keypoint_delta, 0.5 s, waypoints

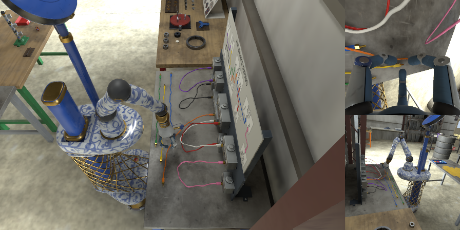R -46 1198 647, 19 88 -43, -43 -32 -84, 27, tips 0 -22 133, 19 11 132, -19 11 132. Base. Camera 1305, -2 81 59, 100 3 0

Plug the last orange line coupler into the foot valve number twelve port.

R479550347477504495428513526t500500500i501500500m500500500 B500500500
